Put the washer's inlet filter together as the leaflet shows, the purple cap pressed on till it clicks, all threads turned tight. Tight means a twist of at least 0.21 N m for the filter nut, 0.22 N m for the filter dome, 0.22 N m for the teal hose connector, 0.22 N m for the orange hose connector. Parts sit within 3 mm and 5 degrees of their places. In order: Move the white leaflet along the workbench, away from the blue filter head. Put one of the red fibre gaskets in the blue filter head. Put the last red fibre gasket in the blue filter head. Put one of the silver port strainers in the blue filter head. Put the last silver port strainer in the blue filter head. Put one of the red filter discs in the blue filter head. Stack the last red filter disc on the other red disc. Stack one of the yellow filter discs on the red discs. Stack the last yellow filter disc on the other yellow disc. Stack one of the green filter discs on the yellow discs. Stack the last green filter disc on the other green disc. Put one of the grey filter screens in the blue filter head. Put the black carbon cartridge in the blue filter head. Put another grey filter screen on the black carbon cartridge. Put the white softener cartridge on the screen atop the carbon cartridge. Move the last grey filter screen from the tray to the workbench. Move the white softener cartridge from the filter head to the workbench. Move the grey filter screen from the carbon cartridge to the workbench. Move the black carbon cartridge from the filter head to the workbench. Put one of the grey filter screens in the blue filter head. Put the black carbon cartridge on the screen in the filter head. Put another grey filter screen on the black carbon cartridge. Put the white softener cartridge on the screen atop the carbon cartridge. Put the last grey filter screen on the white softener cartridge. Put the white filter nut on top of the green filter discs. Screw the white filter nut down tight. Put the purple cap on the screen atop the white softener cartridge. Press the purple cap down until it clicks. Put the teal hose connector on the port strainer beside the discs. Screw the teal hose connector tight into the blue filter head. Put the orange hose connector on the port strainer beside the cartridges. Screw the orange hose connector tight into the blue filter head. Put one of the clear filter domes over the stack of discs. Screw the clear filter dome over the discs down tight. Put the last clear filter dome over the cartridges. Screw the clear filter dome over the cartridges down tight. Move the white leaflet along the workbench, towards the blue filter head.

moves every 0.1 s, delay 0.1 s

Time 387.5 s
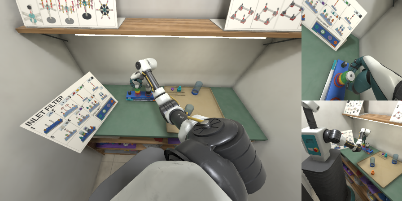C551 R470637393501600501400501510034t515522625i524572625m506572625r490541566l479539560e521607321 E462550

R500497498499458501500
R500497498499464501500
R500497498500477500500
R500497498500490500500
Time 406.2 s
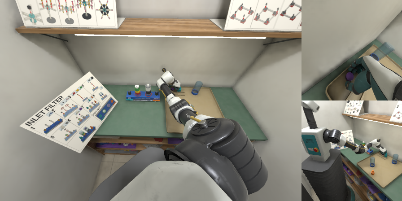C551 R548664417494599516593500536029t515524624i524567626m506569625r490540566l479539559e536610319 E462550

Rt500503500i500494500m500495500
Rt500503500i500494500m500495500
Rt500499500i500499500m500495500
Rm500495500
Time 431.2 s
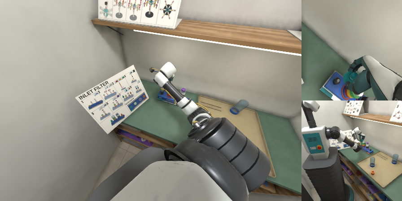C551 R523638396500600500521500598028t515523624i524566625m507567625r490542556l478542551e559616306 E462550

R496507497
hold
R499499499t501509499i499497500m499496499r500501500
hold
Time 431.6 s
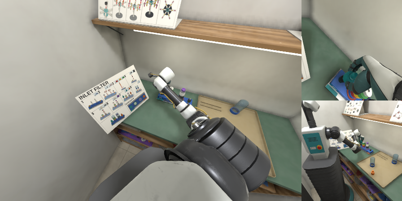C551 R522641395500600500517500599028t515523624i524566625m507567625r490542556l478542551e558617305 E462550

hold
hold
R499500499
R498503499
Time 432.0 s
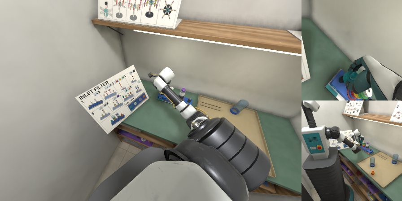C551 R521641395500600500517500599028t516524625i524566626m506567625r490543556l478542551e558617305 E462550

R498505499
R499506499
R500509499
R500513499
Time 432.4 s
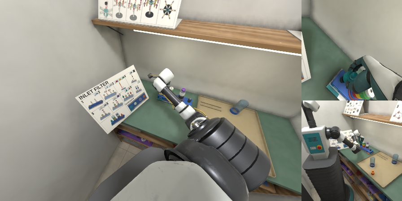C551 R521644395500600500517500599028t516524625i524566626m506567625r490543556l478542551e557618304 E462550

R499514499t499508498
R499511499
R499507498
hold
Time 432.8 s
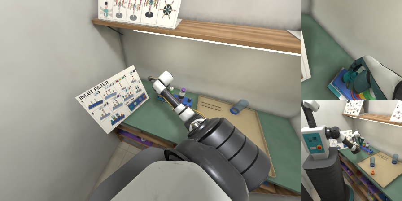C551 R521648396500600500517500599027t515525624i524566626m505568625r490543556l478542551e556619303 E462550

hold
hold
R499497499
R499488499t501506499m501493498
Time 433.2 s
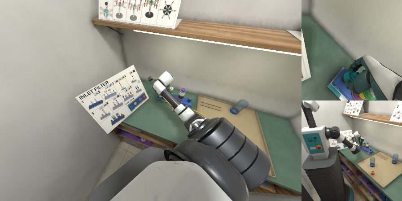C551 R521648396500600500517500599027t514525624i524566626m505569626r490543556l478542551e556619303 E462550

R499481499
R499477499
R499483498
hold
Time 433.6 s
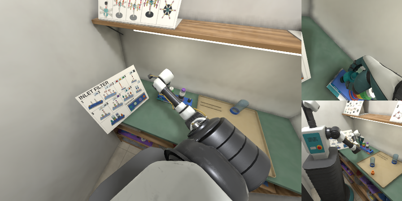C551 R521643395500600500517500599028t515524624i524566626m506567625r490543556l478542551e557618304 E462550

R500497499
hold
hold
R499498499
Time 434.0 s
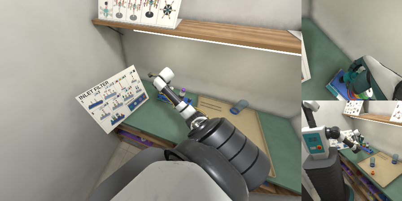C551 R521641395500600500517500599028t515524624i524565626m506567625r490543556l478542551e557617305 E462550

hold
R498499499501499498500
R497502499503500493500
R497504498503500492500
R497506498502500494500
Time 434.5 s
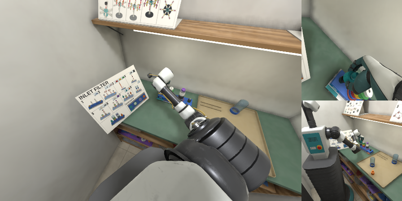C551 R520642395505600502516497599028t515524624i524565626m506567625r490543556l478542551e553620303 E462550

R499508499
R500512499
R500514499
R500513499
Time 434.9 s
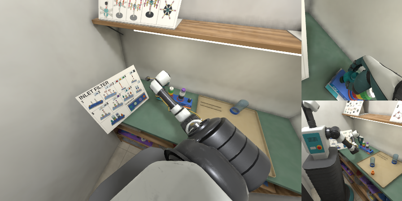C551 R521646395509600503516496599028t515524624i524565626m506567625r490543556l478542551e551621302 E462550

R499508499
hold
R500504499
hold
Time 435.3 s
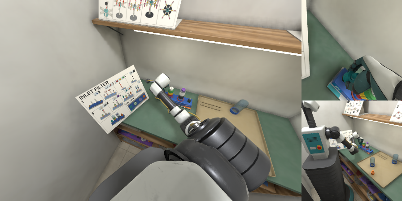C551 R521650395509600503516496599028t515524624i524565626m507567625r490543556l478542551e550622301 E462550

hold
Rt500504499i500499499m500498499
Rt500499500i500499500m500499500
Rt500498500i500502500m500502500
Rt500496500i500504500m500504500
hold
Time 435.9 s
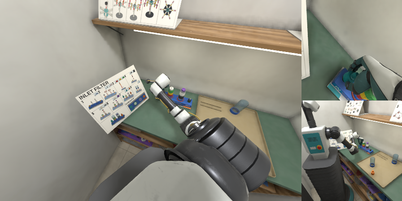C551 R521650395509600503516496599031t515522624i524567626m507569625r490543556l478542551e551622301 E462550

hold
Rt500501500i500504500m500502500r500500503l500499501
Rr500498506l501498505
Rr500499503l500499504
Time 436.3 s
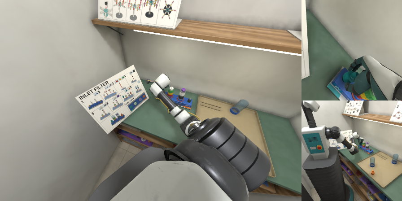C551 R521650395509600503516496599037t515520624i524571625m507572625r490543558l478541552e551622301 E462550

R499498499500499500500r500498505l501498504
R500498499499497503500r500499504l501498503
R503497499498494507500r500499504l501499503
R504497499497482508500
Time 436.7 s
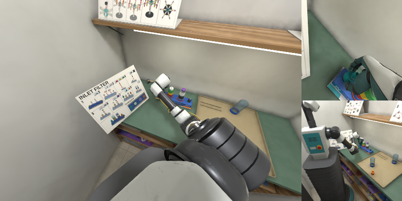C551 R521650395508600503515496599037t515521624i524573625m507573625r490541563l479538557e552622301 E462550

R502497499497462505500r500500502
R501498499499450502500l500501501
R500497499500450501500
R499497499500454501500
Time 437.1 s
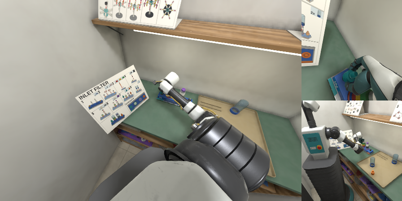C551 R521650395501600500465500594037t515521624i524573625m507573625r490540566l479539559e573608304 E462550

R499497500500456501500
R499497500500457501500
R499498500500457501500
R499498500500457501500
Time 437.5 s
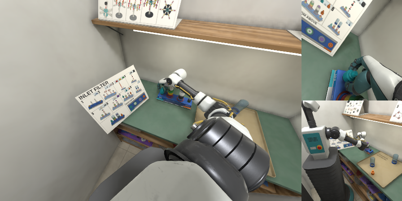C551 R521650395501600500418501558037t515521624i524573625m507573625r490541566l479539559e574600311 E462550

R499498500500456501500
R499497499500456500500
R498497499500457500500
R499498498500460500500
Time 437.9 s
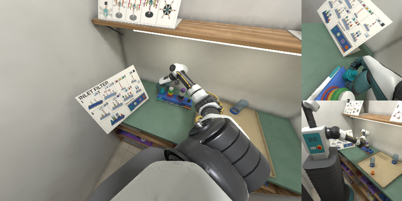C551 R521650395500600500400500503037t515521624i524573625m507573625r490541566l479539559e559600321 E462550

R499498498500463500500
R499498497500474500500
R498497497
hold
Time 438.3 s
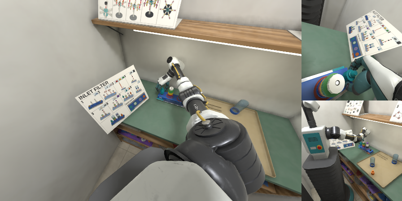C551 R521650395499600500407499463037t515521624i524573625m507573625r490541566l479539559e545595328 E462550

hold
hold
R500498498
hold
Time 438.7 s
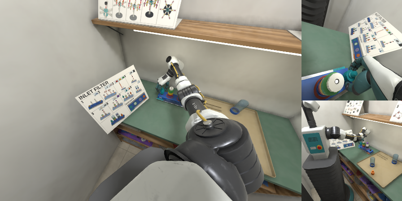C551 R521650395500600500408499461037t515521624i524573625m507573625r490541566l479539559e544595329 E462550

R500498497
hold
hold
hold
Rt500504500i500495500m500495500
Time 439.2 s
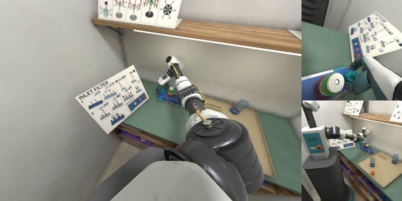C551 R521650395500600500408500461037t515521624i524573625m507573625r490541566l479539559e545595329 E462550

hold
Ri500495500m500495500
Rt499503501i499500500m500499500
Rt500501500i499498499m500498499
Rt500506499i499496499m500496499r500500498l500500499
Rt501511497i499493499m499493498r500500497l501500497
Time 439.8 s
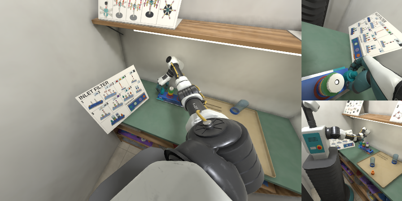C551 R521650395500600500408500461030t515525624i524569625m507569626r490541566l478539559e545595329 E462550

Rt501511497i499493499
R500498498500506500500t501512497i499492498m500492497r500500497l501501497
R501498498500520499500r500500497
R501498498500532499500m500493498l500500498
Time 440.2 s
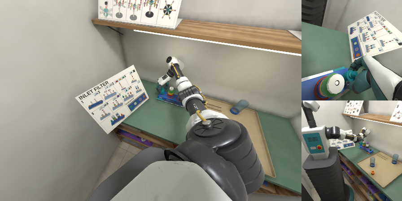C551 R521650395500600499404500471027t515526624i524568625m506567625r490541562l479540555e549597326 E462550

R501498498501540500500r500500497l500500498
R501498498501545500500
R501498498500546500500r500501497l500501498
R500498498500544501500
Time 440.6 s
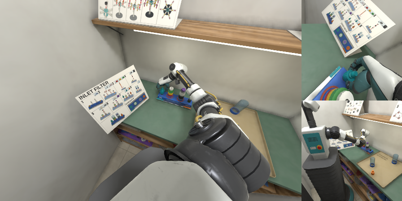C551 R521650395501600500402501519027t515526624i524569625m506568625r490540559l479540553e565600318 E462550

R500498498501543501500
R499498498501541500500r500501498l500501499
R499498498500541500500
R499498499500543500500
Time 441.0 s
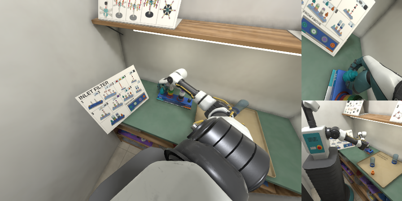C551 R521650395500600500428500569027t514526624i524568625m506568625r490542557l478541552e576601309 E462550

R499498499501547500500r500501499l500500499
R500498499501552499500
R499498499500553499500
R499498499500554499500
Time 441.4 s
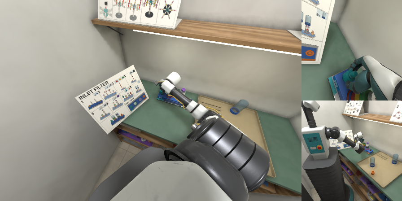C551 R521650395499600500493500600027t515525624i524568625m506567625r490543556l478542551e565615302 E462550

R499497499500554499500
R499497499500548499500
R499497499500530499500
R499497499501513499500
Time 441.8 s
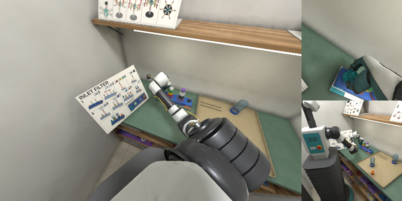C551 R521650395499600500548500588027t514525624i524568625m506567625r490543556l478542551e548622302 E462550

hold
Rt503513497m500494498
hold
hold
hold
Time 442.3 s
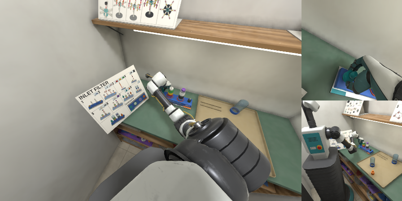C551 R521650395500600501553499585027t514525624i524568625m506567625r490543556l478542551e543623303 E462550

R499496500
hold
R499497500500500500500
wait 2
R499496500500499500500t502509498i500496499m500496498
R499496500500498500500t501502500i500499500m500499500
R500497500500495500500t500498500i500502500m500502500
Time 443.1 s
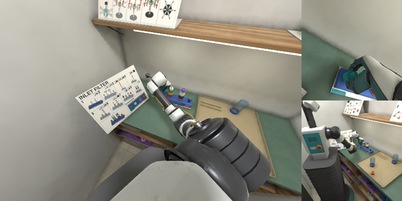C551 R521650395500600500552500586028t514524624i524568625m506567625r490543556l478542551e543622303 E462550

R499497500500490500500t500497500i500504500m500504500
R500498499500473500500t500497500i500504500m500504500
R500499499500454500500i500502500
R501499498500442500500
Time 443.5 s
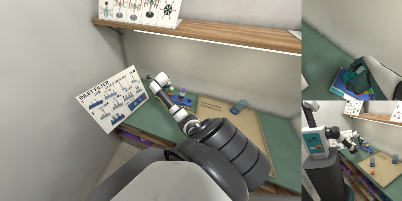C551 R522650395501600500520500598036t514520624i524572625m506571626r490543556l478542551e555620302 E462550

R501498498500441501500m500502500r500499502l501498502
R500498498500446501500t500501500i500501500
R499498498500451501500r500497503l501498503
R499498499500455501500r500499505l500499504
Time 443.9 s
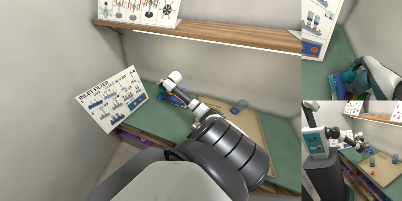C551 R521650395501600500455500589037t514520624i524572625m506573626r490542558l479540552e571609304 E462550

R499498499499457501500
R500498500499457501500t501500500r500500503
R500498499500457501500r500500502l501500502
R500498499500456501500r500500502
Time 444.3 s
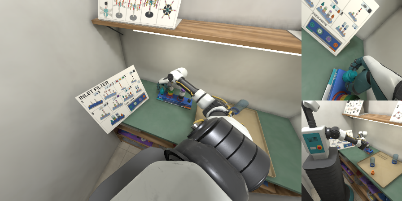C551 R521650395501600500413501550037t515520625i524573625m506573626r490540562l478539556e575601310 E462550

R499498499500455501500r500500502l500500502
R498498499500456500500r500500502l500500502
R498498499500459500500
R499498498500461500500r500500501
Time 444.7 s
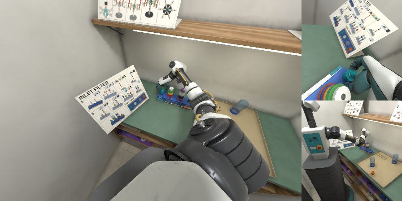C551 R521650395500600500400500493037t515520625i524573625m506573626r490540565l479539559e560600320 E462550

R499498497500471500500
R499498497500484499500
R501498497
hold
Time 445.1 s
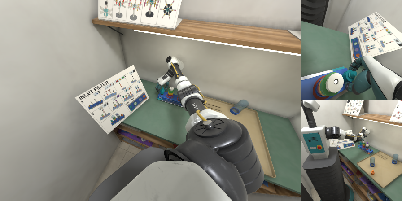C551 R521650395499600500408499460037t515520625i524573625m506573626r490540566l479539559e544594329 E462550

hold
hold
hold
R499498497
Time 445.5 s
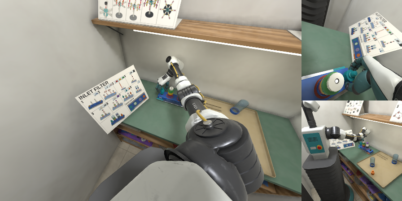C551 R521650395500600500408500461037t515520625i524573625m506573626r490540566l479539559e544595329 E462550

hold
hold
Rt500502500i500499500m500498500
Rt500505500i500496500m500494500
Rt500505500i500496500
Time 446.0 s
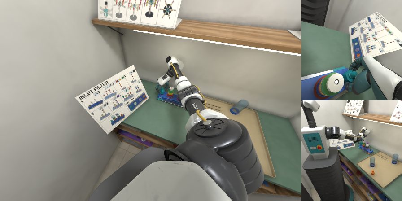C551 R521650395500600500408500461036t515521625i524572625m506572626r490540566l479539559e544595329 E462550

Rt500505500i500496500m500494500
Rt500501500i500499500m500498499
Rt500506498i500498499m500497498
Rt500511497i499496499m500495498r500500497l500501498
Rt501513497i499494499m500493498l501500497
R500498497l501501497
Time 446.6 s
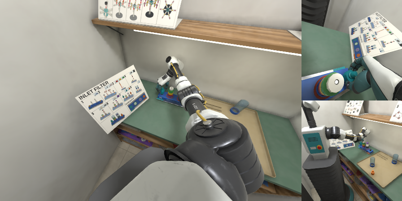C551 R521650395500600500408500461029t515525624i524570625m506569625r490540565l479539559e544595329 E462550

R500498498500510500500i499493499r500500497l501501498
R501498498500524500500l500500498
R501498498500535500500r499500497l500500498
R501498497500542500500
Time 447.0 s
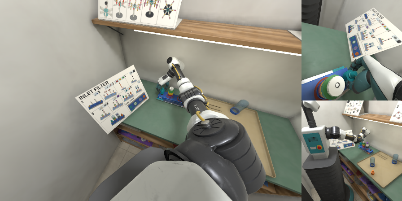C551 R521650395500600500403500474028t515526624i524569625m506568625r491540561l479540555e551598326 E462550

R501498498500546500500r500501497l500501498
R500498498501546500500
R499498498501543501500
R499498498501542501500r500501498l500501498
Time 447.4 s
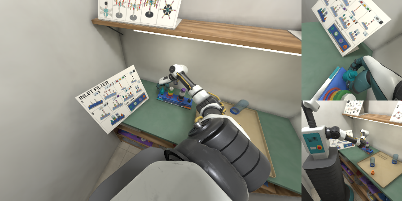C551 R521650395501600500408501538027t514526624i524569626m506568626r490541558l479541553e573600312 E462550

R499498498500541501500
R499498498500542500500
R499498499500544500500t503511497r499501499
R499498499501548499500
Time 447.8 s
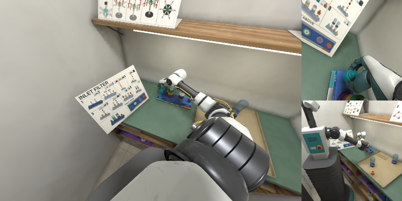C551 R521650395500600499442500581027t514526624i524569626m506568626r490542556l478542551e576605305 E462550

R499498499501552499500
R499498499501554499500
R499498500500555499500
R499498500500554499500
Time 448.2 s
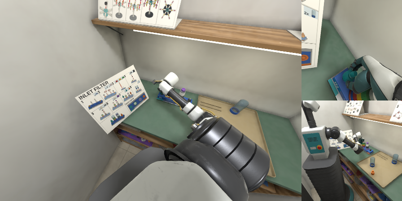C551 R521650395499600500497500600028t515526624i524569626m506568626r490542556l478542551e564616302 E462550

R498498499500544499500
R498498499500524499500
hold
Rt504513497r500501500
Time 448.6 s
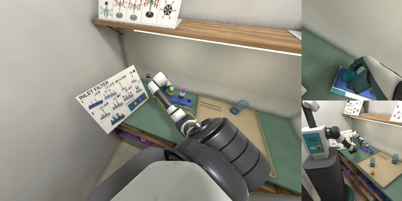C551 R522650395500600500552500585027t514525624i523568625m506567625r490542556l478542551e544622303 E462550

hold
Rt503510498i500496499m500496499
Rt501503500i500499500m500499500r500499500
R499498500500498500500t500499500i500501500m500501500
R499498500500496500500t500497500i500503500m500503500
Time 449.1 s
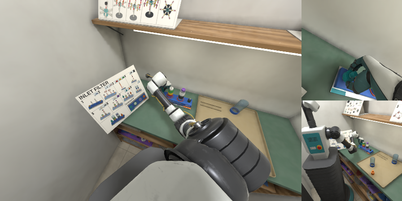C551 R521650395500600500552500585029t514524624i524569626m506567626r490542556l478542551e543622303 E462550

R499499499500490500500t500496500i500504500m500504500
R500499499500473500500
R501499499500454500500t500499500
R501498499500443500500m500502500r500499502l500499502
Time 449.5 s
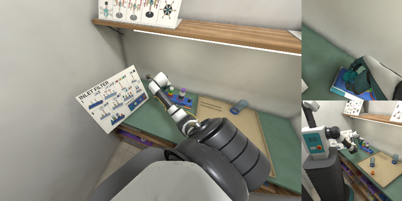C551 R522650395500600500529500596036t514521624i524573626m506571626r490542556l478542551e555620302 E462550

R500497498500441501500r500499504l500499503
R499497498500446501500
R499497498500452501500t501500500r500501504l501498503
R499498499500454501500r500499505l501499505
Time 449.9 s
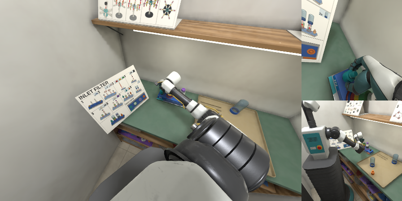C551 R521650395501600500456501590037t514521624i524573626m506573626r490541560l478540554e574606305 E462550

R500498500500456501500r500499505
R500498500500458501500l500500503
R500498500500458501500r500500502l500500502
R500498499500456501500
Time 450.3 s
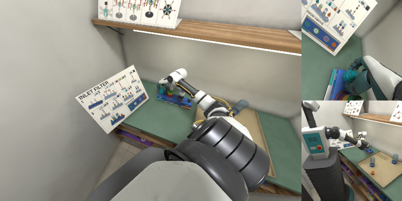C551 R521650395501600500417501556037t515521624i524573626m506573626r490540565l479539558e575601310 E462550

R499498499500455501500
R498498499500456500500
R498498499500458500500
R499498498500460500500
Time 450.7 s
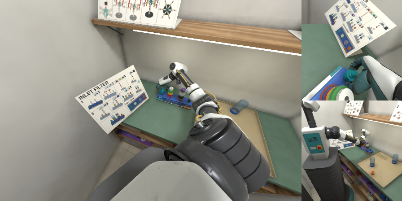C551 R521650395500600500400500493037t515521624i524573626m506573626r490540566l478539560e555599323 E462550

R499497497500471500500
R499497497500485499500
hold
R501498497
